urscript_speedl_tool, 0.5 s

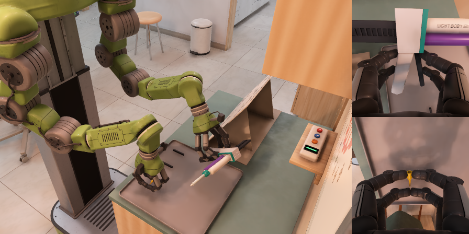R -82 808 655, 0 100 0, 83 0 -56, 5, tips 19 -11 130, 18 10 130, -18 6 130, -18 -6 130. L 144 715 711, 37 80 -48, -72 -9 -69, 34, tips 19 22 144, 18 -27 147, -18 -36 147, -18 31 145. Base. Camera 1597, 0 61 79, 100 0 0

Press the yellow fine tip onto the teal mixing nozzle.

speedl(in_tool([-0.102, 0.145, -0.118, -0.57, -0.13, 0.14]), a=5) # right
rq_move(255) # right
set_thumb([0.000, 0.018, -0.011]) # right
set_index([0.000, -0.026, -0.017]) # right
set_middle([0.000, -0.026, -0.019]) # right
set_ring([0.000, 0.026, -0.018]) # right
speedl(in_tool([0.000, 0.000, 0.000, 0.00, 0.00, 0.00]), a=5) # left
rq_move(217) # left
set_thumb([-0.002, 0.002, 0.002]) # left
set_index([0.000, 0.000, 0.000]) # left
set_middle([0.000, 0.000, 0.000]) # left
set_ring([0.000, 0.000, 0.000]) # left
set_base([0.000, 0.000, 0.000])
